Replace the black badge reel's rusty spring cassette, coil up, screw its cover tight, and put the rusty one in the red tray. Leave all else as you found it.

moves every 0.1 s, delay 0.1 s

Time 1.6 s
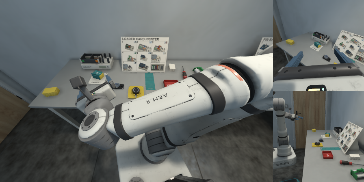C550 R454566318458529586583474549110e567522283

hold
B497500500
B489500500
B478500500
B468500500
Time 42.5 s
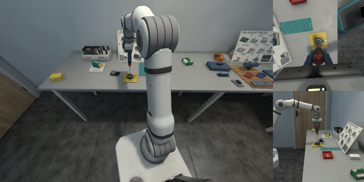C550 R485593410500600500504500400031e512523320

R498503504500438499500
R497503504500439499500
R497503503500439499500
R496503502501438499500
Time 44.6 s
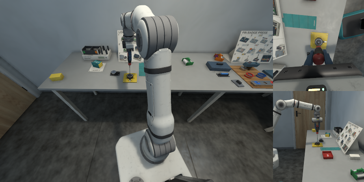C550 R485592410500600500505500400031e512523320

R499499496500560501500
R497499496499560501500
R497500497499560502500
R497500498500560502500
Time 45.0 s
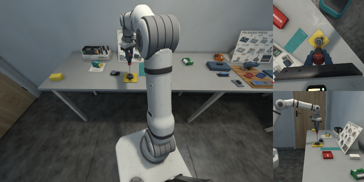C550 R484592408500600500427500431031e512522319

R496500498500561501500
R496500499499561501500
R496500501499560501500
R496500501500560502500
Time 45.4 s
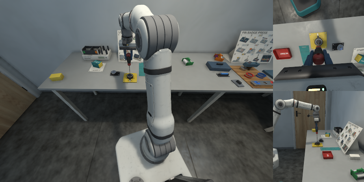C550 R483592408501600500401501511031e512522319

R496499501500560501500
R497499502500560501500
R498500504500560501500
R499500504500560502500
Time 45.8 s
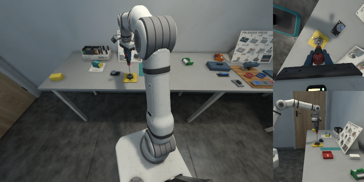C550 R481592409501600500444501583031e511523320

R500500503500556502500
R500503502500536501500
R500506500500511500500
R500505498500479499500
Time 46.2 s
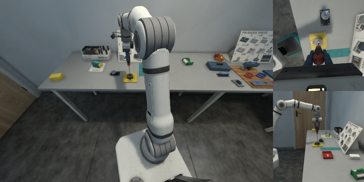C550 R481593410500600500504500600031e511523321

R501502497500454499500
R501502497500442498500
R502502497500439498500
R503502497501439498500
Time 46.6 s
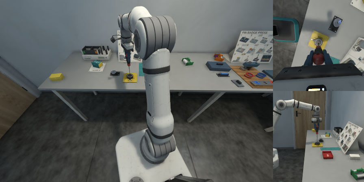C550 R481593409500600500445500583031e511523321

R504502498501439499500
R504502499501439499500
R504502500500438498500
R504502501501438498500
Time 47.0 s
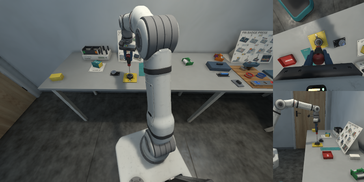C550 R482593408500600500401500512031e511522319

R504502501501439498500
R504502502501439499500
R503502503501439499500
R502502504501439498500
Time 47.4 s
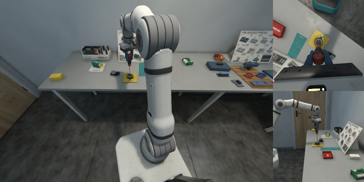C550 R484593408500600500427500432031e512522319

R501502504501439498500
R501502504501438499500
R501502504500438499500
R499502504500439499500
